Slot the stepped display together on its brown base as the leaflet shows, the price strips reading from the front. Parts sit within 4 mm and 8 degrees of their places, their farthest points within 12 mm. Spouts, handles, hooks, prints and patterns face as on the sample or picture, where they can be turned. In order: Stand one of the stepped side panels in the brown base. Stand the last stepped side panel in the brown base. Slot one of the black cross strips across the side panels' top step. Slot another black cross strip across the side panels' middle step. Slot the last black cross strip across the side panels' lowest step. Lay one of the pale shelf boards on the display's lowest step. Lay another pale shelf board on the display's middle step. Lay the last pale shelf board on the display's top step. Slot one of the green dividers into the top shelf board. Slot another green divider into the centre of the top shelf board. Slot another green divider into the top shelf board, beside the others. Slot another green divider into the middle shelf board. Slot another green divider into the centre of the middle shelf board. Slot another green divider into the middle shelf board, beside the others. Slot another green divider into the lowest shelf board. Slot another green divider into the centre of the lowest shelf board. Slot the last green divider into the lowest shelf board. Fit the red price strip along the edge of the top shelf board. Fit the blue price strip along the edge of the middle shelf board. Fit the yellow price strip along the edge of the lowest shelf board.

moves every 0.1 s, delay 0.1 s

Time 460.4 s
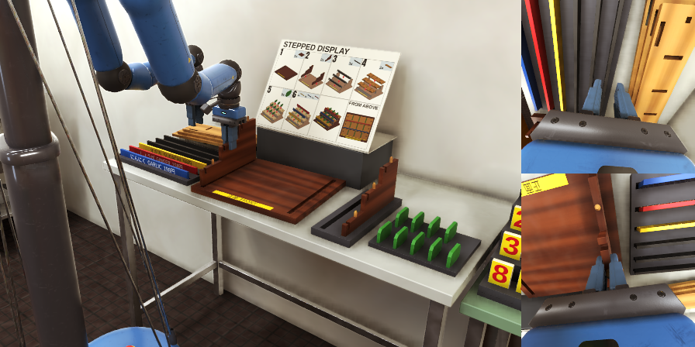C523 R479633621500600500419500558012e454565545 L447631676500600500564500577026e398575612

R500503501
R501502500
R501500500
R500500500
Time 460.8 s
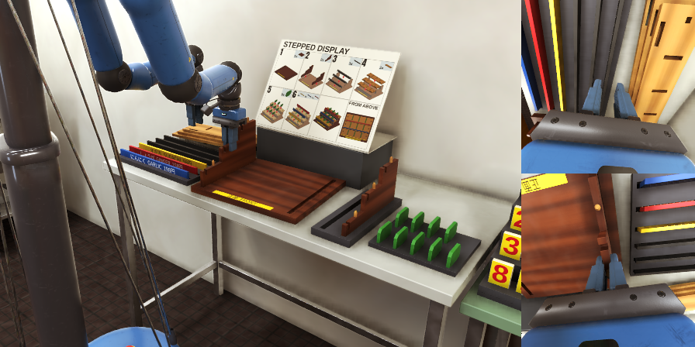C523 R479635621500600500418500557012e454565546 L447631676500600500564500577026e398575612

R499500501
R499500500
R499500499
R500501499
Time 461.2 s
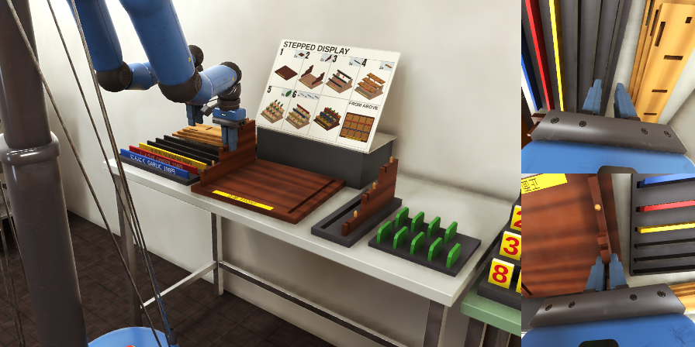C523 R479635621500600500418500558012e454565546 L447631676500600500564499577026e398575612

R500503500
R500505500
R500507500
R500508500
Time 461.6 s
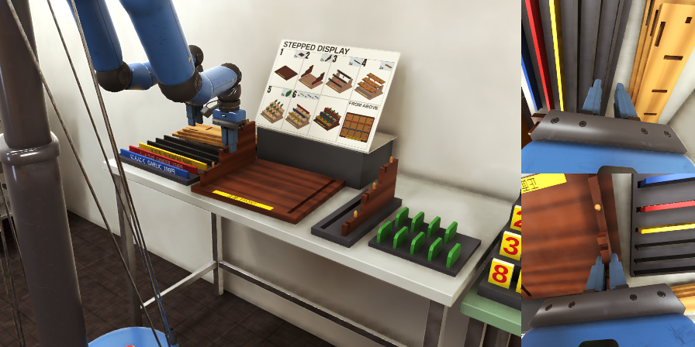C523 R479636621501600500418500557012e454565546 L447631676500600501564499577026e398575612

R500509500
hold
hold
R500505499
R500504500500500500520
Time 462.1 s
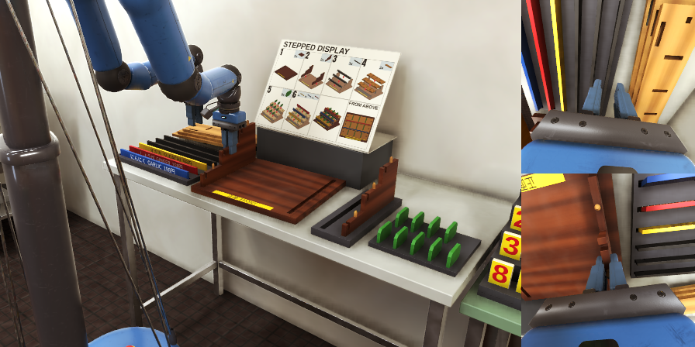C523 R479637621501600500418500557012e454565547 L447631675500600501564499577026e398575612

hold
hold
hold
R501501500
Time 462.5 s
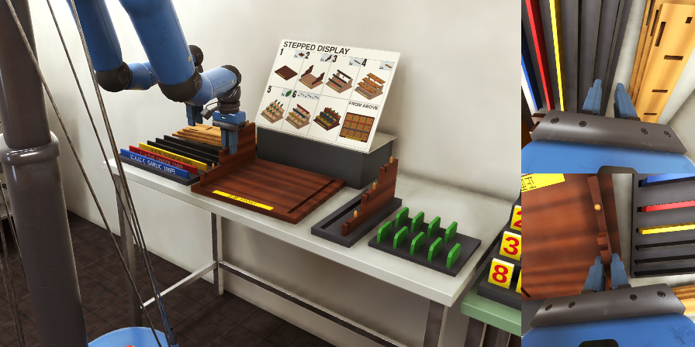C523 R479638621501600500418500557023e454565546 L447631676500600501564499577026e398575612

hold
R499498499
R499490499
R500481499
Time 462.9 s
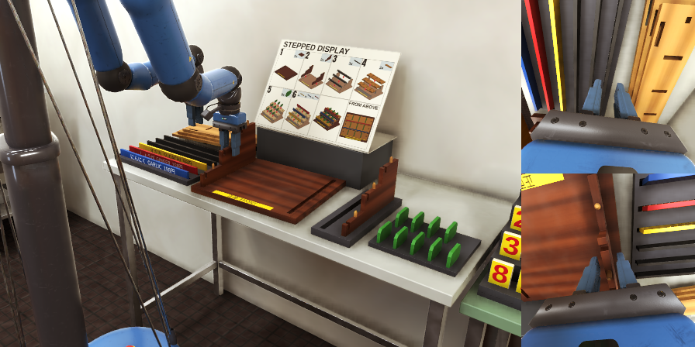C523 R479637621500600500418500557032e454565546 L447631676500600500564500577026e398575612

R501473500
R503470498
R511477490
R521488481
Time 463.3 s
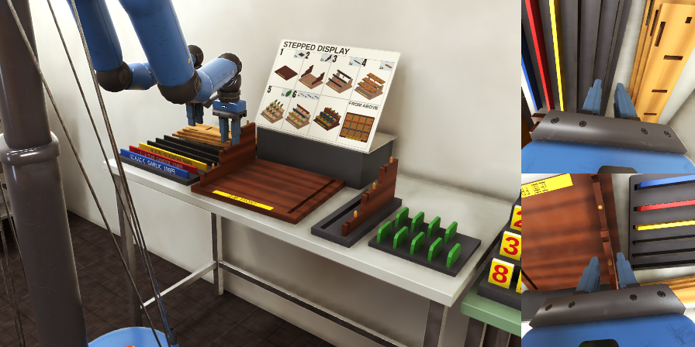C523 R480626620501600501418500557032e454566544 L447631676500600500564500577026e398575612

R531496473500501500500
R538499467
R540500464500501500500
R540500465
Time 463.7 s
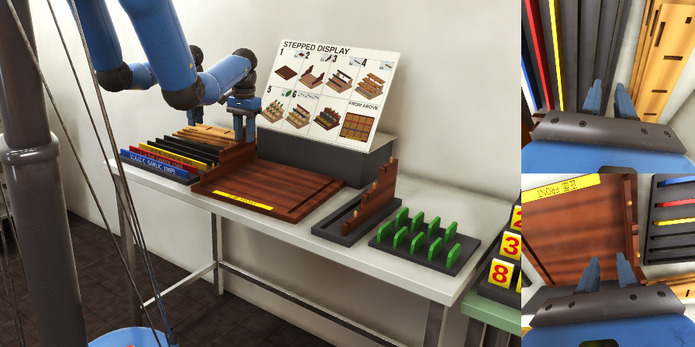C523 R493624610501600501419500558032e457568538 L447631676500600500564499577026e398575612

R540500466499501500500
R540499466499502500500
R540499466
R540500465500501499500
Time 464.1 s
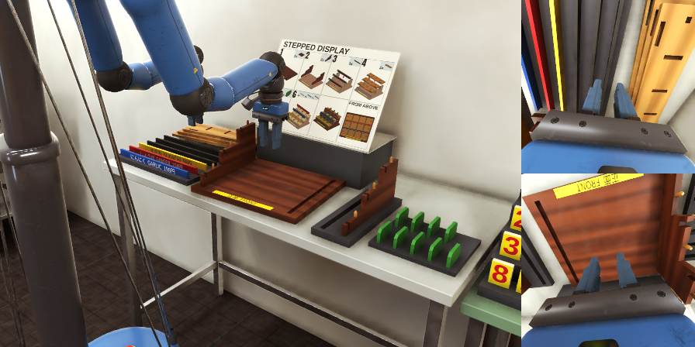C523 R513624594500600500420500560032e464569531 L447631676500600500564499577026e398575612

R541500465500501499500
R541499465
R540499465500501500500
R539499465
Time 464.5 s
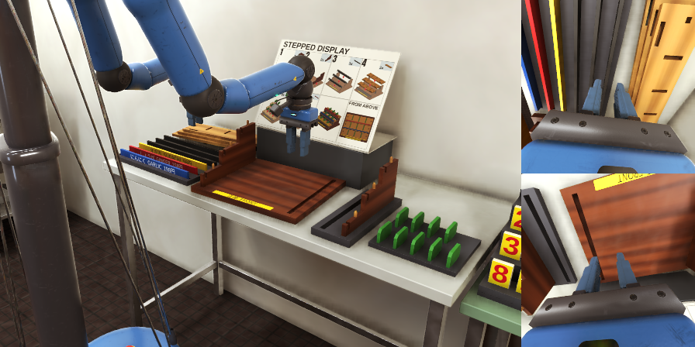C523 R530624581500600501420500561032e469568528 L447631676500600500564499577026e398575612

R540499465499501500500
R540499465
R541499465500501499500
R540500466500502499500
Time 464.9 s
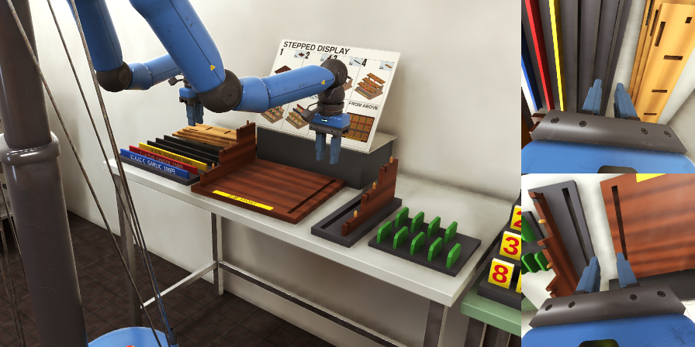C523 R551623564500600500421500562032e482563525 L447631676500600500564499577026e398575612

R538500468
R534499470
R529499475
R523501480500501500500
